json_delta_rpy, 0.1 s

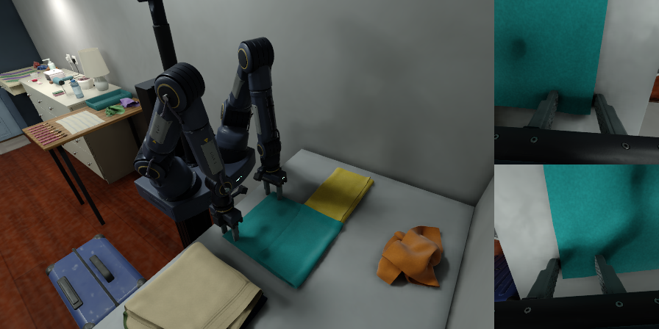R 308 -141 864, 6 0 -100, 100 -4 6, 48. L 314 113 864, 7 0 -100, -100 3 -7, 49. Base. Camera 798 -542 1600, -56 59 -58, 76 64 -8

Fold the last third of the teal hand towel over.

{"left": {"grip": 0.42}}
